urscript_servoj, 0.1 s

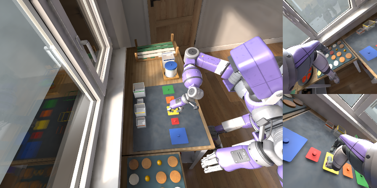R joints 135 46 -104 134 -130 85 -82, 481 -115 62, 3 -1 -100, 99 -11 3, 8, tips 17 31 106, 18 63 108, 7 43 74, -10 40 66. L joints 156 71 -67 120 97 -106 50, 407 271 338, 0 0 -100, -100 0 0, 96, tips 15 12 123, 21 -106 124, 4 -106 125, -13 -107 122. Torso joints 285. Base. Camera 626 380 915, 8 -63 -77, -99 5 -13
servoj([2.3497, 0.8057, -1.8201, 2.3359, -2.2604, 1.4784, -1.4240]) # right
rq_move(234) # right
set_thumb([0.017, 0.031, 0.106]) # right
set_index([0.018, 0.063, 0.108]) # right
set_middle([0.007, 0.043, 0.074]) # right
set_ring([-0.010, 0.040, 0.066]) # right
servoj([2.7239, 1.2383, -1.1626, 2.1017, 1.6974, -1.8534, 0.8753]) # left
rq_move(0) # left
set_thumb([0.015, 0.012, 0.123]) # left
set_index([0.021, -0.106, 0.124]) # left
set_middle([0.004, -0.106, 0.125]) # left
set_ring([-0.013, -0.107, 0.122]) # left
set_torso([0.285])
set_base([0.000, 0.000, 0.0000])

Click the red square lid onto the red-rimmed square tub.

servoj([2.3086, 0.7171, -1.8222, 2.2892, -2.3028, 1.4306, -1.4387]) # right
set_middle([0.006, 0.044, 0.073]) # right
servoj([2.7217, 1.2398, -1.1636, 2.1041, 1.6973, -1.8505, 0.8766]) # left
set_torso([0.286])
set_base([0.000, 0.000, 0.0002])
